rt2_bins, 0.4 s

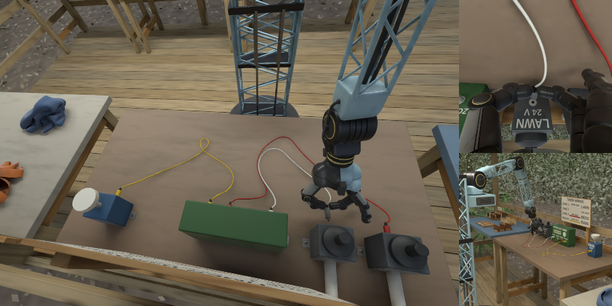R 775 225 51, 41 5 -91, -3 100 4, 6, tips 0 -17 159, 30 95 177, 0 13 161, -30 95 176. Camera 967 37 698, -48 -17 -86, -13 98 -13

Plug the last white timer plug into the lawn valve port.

0 142 127 128 128 128 128 255 128 128 128 128 128 128 128 128 128 128 128 128
